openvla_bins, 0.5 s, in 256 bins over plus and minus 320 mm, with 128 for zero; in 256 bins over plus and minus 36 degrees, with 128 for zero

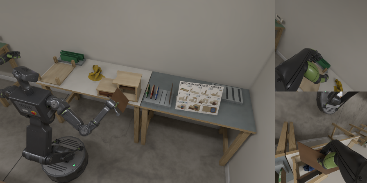R -188 111 1731, 46 -26 85, -71 47 53, 0, tips 15 38 124, 20 52 125, 4 51 125, -13 50 122, -27 51 108. L -1151 -355 1825, 85 -13 51, 46 65 -60, 60, tips 15 -10 124, 21 -85 126, 4 -84 126, -13 -85 122, -28 -87 109. Base. Camera 1528, 1 -70 -71

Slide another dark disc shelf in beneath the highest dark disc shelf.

133 125 133 103 154 68 0 128 128 128 128 128 128 128 128 128 128 128 128 128 128 128 128 128 128 128 128 128 159 128 128 128 128 128 128 128 128 128 128 128 128 128 128 128 128 128 128
